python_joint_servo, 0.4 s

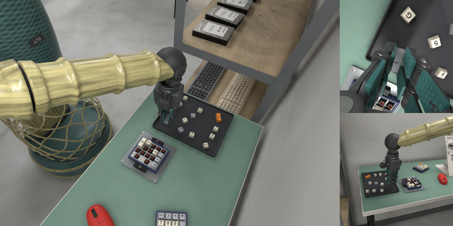R joints 112 27 61 99 108 69 -32, 751 -38 63, 0 0 -100, 99 11 0, 14. Torso joints 541. Camera 905 -425 658, -21 55 -81, 92 40 3
arm.servo_j([1.960, 0.470, 1.059, 1.730, 1.879, 1.212, -0.567])
arm.gripper.move(0.014)
torso.move(0.541)

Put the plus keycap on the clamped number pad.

arm.servo_j([1.971, 0.572, 1.096, 1.758, 1.870, 1.282, -1.070])
arm.gripper.move(0.000)
